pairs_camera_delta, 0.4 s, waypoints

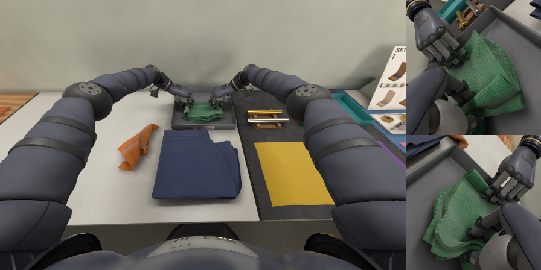R 74 -148 718, -14 57 81, -99 -6 -13, 4, tips 15 39 124, 24 56 126, 3 59 125, -13 53 123, -28 53 109. L -87 -149 719, 14 56 82, -99 10 10, 3, tips 17 -43 123, 21 -61 126, 4 -60 125, -13 -55 122, -27 -57 109. Base. Head 0 52. Camera 504, 0 -62 -78

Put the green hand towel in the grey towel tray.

R: position x=-1 y=-2 z=+0 rotation rx=+0.0 ry=-0.2 rz=+0.1 grip=-3 thumb thumb_x=+5 thumb_y=+35 thumb_z=-18 index index_x=-5 index_y=-20 index_z=-9 middle middle_x=+2 middle_y=-10 middle_z=-4 ring ring_x=+0 ring_y=-2 ring_z=-1 little little_x=+0 little_y=+0 little_z=+0 | L: position x=+1 y=-2 z=+1 rotation rx=+0.1 ry=+0.3 rz=-0.1 grip=-3 thumb thumb_x=+2 thumb_y=-29 thumb_z=-16 index index_x=-1 index_y=+21 index_z=-8 middle middle_x=+1 middle_y=+8 middle_z=-4 ring ring_x=+0 ring_y=+0 ring_z=+0 little little_x=+0 little_y=+0 little_z=+0 | base forward=+0 left=+0 turn_left=+0.0
